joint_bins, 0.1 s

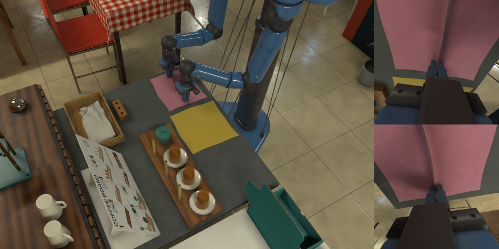R joints -11 -5 115 0 -110 -78, 389 -157 813, 0 0 -100, 100 -2 0, 8. L joints -30 2 107 0 -109 -61, 392 38 813, 0 0 -100, -100 2 0, 8. Torso joints 665. Base. Camera 949 1028 2130, -30 -51 -81, -88 47 3

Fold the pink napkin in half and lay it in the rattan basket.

128 128 129 128 127 128 23 128 128 128 128 128 128 23 128 128 128 128
